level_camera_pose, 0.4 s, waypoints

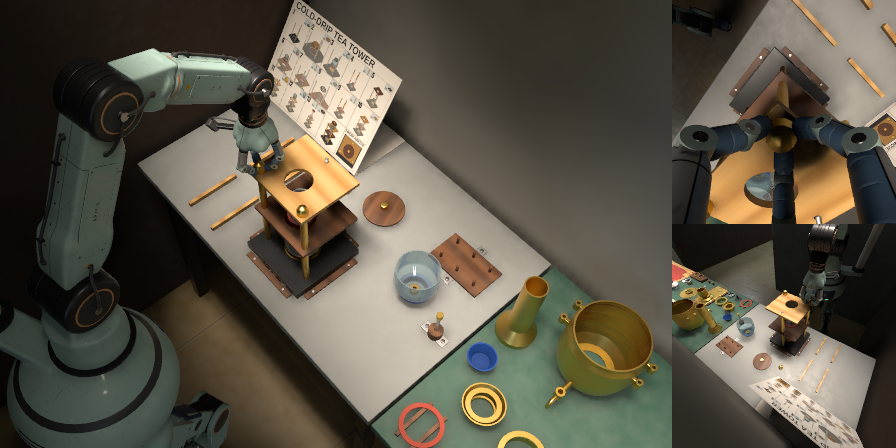R -160 1223 980, 0 100 0, 62 0 79, 20, tips 0 -20 146, 15 8 145, -15 8 145. Base. Camera 2256, 0 83 56, 100 -1 0
R460806495500600500562500579020t500500500i500500500m500500500 B500500500

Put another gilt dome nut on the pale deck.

R460806495500600500600500500005t500514494i484491491m513489491
